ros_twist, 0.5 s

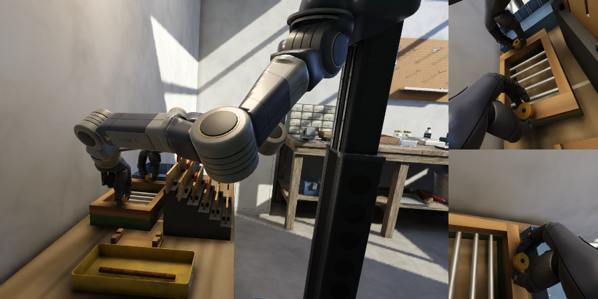R 538 -22 82, 0 0 -100, 87 -49 0, 29, tips 14 25 124, 24 68 125, 6 69 125, -10 43 56, -22 42 51. L 533 178 81, -1 1 -100, -27 96 1, 29, tips 16 -27 124, 24 -72 126, 6 -70 125, -10 -43 56, -22 -42 51. Base. Camera 209 765 369, 9 -97 -21, -99 -10 7

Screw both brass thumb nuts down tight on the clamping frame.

right_twist: {linear: {x: 0.001, y: -0.003, z: -0.001}, angular: {x: -0.01, y: 0.00, z: 1.72}}
right_gripper: {position: 0.031}
right_thumb: {thumb_x: 0.002, thumb_y: -0.002, thumb_z: 0.000}
right_index: {index_x: 0.000, index_y: 0.003, index_z: 0.000}
right_middle: {middle_x: 0.000, middle_y: 0.002, middle_z: 0.000}
right_ring: {ring_x: 0.000, ring_y: -0.004, ring_z: 0.015}
right_little: {little_x: 0.000, little_y: -0.005, little_z: 0.009}
left_twist: {linear: {x: 0.001, y: -0.003, z: -0.001}, angular: {x: 0.01, y: 0.00, z: 1.70}}
left_gripper: {position: 0.033}
left_thumb: {thumb_x: -0.003, thumb_y: 0.006, thumb_z: 0.001}
left_index: {index_x: 0.000, index_y: 0.000, index_z: 0.000}
left_middle: {middle_x: 0.000, middle_y: -0.002, middle_z: 0.000}
left_ring: {ring_x: 0.000, ring_y: 0.005, ring_z: 0.014}
left_little: {little_x: 0.000, little_y: 0.004, little_z: 0.013}
cmd_vel: {linear: {x: 0.000, y: 0.000}, angular: {z: 0.000}}
